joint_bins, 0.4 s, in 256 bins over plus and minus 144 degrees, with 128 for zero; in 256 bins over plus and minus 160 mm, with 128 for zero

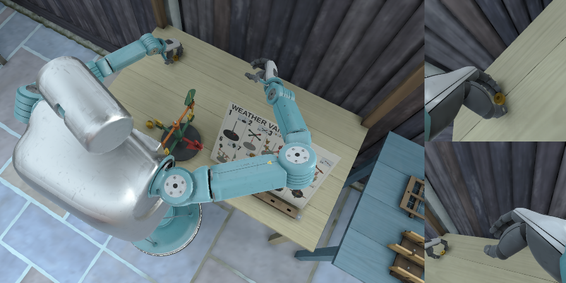R joints 104 56 -123 94 126 -8 29, 570 -201 262, 7 76 -64, 100 -8 0, 30, tips 15 24 124, 24 69 125, 7 69 125. L joints 46 18 -45 56 27 -46 22, 618 194 15, 2 -2 -100, -99 11 -2, 34, tips 15 -20 124, 24 -69 125, 6 -70 125. Torso joints 417. Base. Camera -68 -407 1266, 30 18 -94, 49 -87 -1

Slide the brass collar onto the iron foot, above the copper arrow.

128 128 128 128 128 128 128 80 128 128 128 128 128 128 128 128 128 128 128 128 128 128 128 128 57 128 125 128 128 133 128 128 132 128 128 128 128 128
